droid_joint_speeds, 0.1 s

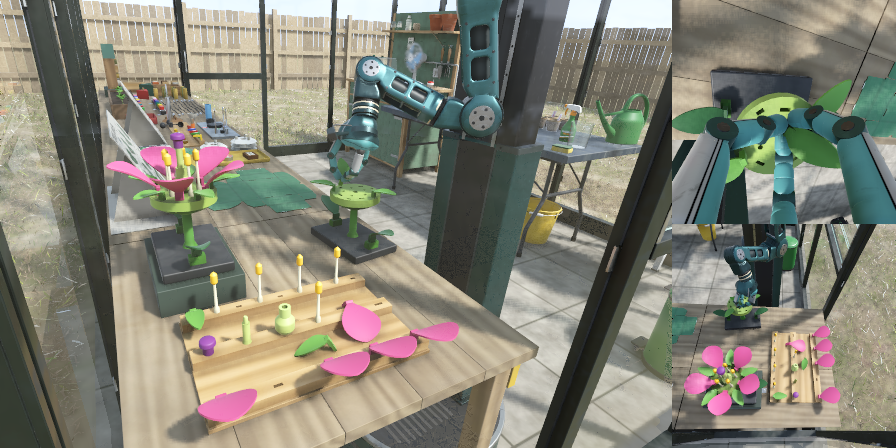R joints 47 -20 133 32 -112 72, 252 -128 202, 12 -28 -95, -38 -90 22, 4, tips 0 -5 148, 11 7 151, -11 7 151. Torso joints 826. Base. Camera 821 645 509, -53 -74 -41, -82 56 4

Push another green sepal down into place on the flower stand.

[0.42, -0.05, 0.06, 0.19, 0.03, 0.36, 1.00, 0.000, 0.000, 0.000, 0.000, 0.000, 0.000, 0.000, 0.000, 0.000, 0.000, 0.000, 0.000, 0.00]
